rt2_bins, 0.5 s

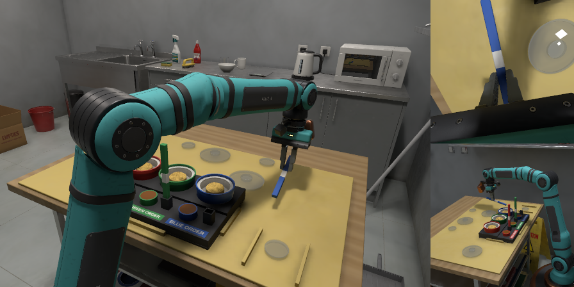R 679 -322 97, -11 1 -99, 11 99 0, 15. Camera -148 -383 527, 86 31 -41, 35 -94 2

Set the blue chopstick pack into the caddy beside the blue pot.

0 63 163 167 121 56 130 225
